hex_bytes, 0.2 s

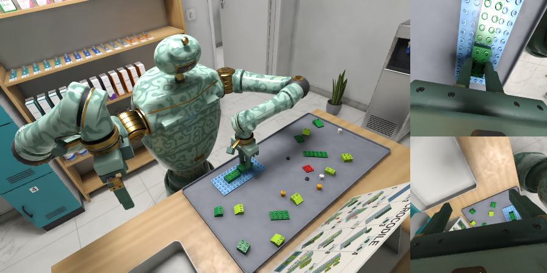R -238 390 342, -1 100 0, -36 0 93, 110. L 77 688 660, 0 100 1, -56 -1 83, 25. Base. Camera 1542, -8 62 78, 99 13 0

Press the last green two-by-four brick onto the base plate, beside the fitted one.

8008008008008008000008277F8842800800800FFF800800800
